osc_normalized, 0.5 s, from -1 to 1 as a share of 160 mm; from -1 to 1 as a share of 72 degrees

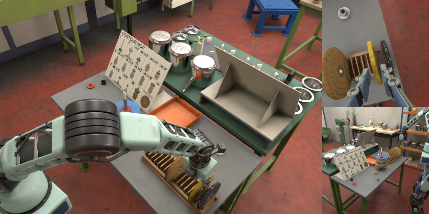R 458 -361 190, 26 -5 -97, -16 -99 0, 25. Base. Camera -34 -514 1046, 57 40 -71, 61 -79 4

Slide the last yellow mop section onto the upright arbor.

[0.044, -0.005, -0.150, 0.000, 0.000, 0.000, 0.63, 0.000, 0.000, 0.000]
